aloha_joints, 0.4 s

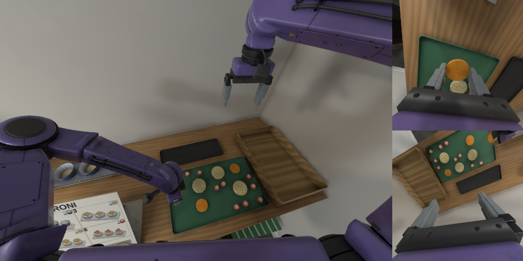R joints 152 31 51 92 -4 -111 79, 467 -160 1278, 0 0 -100, 0 100 0, 94. L joints 105 31 56 135 -79 -74 52, 289 80 921, 0 0 -100, 95 31 0, 53. Torso joints 820. Base. Head -2 49. Camera 128 -3 1532, 65 -3 -76, -4 -100 0
[1.828, 0.538, 0.985, 2.362, -1.378, -1.296, 0.906, 0.57, 2.652, 0.534, 0.882, 1.604, -0.075, -1.940, 1.378, 1.00, 0.820, 0.000, 0.000, 0.000, -0.039, 0.860]

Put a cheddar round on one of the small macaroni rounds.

[1.871, 0.803, 0.933, 2.211, -1.282, -1.311, 0.569, 0.51, 2.654, 0.530, 0.882, 1.599, -0.069, -1.946, 1.380, 1.00, 0.818, 0.000, 0.000, 0.000, -0.039, 0.860]
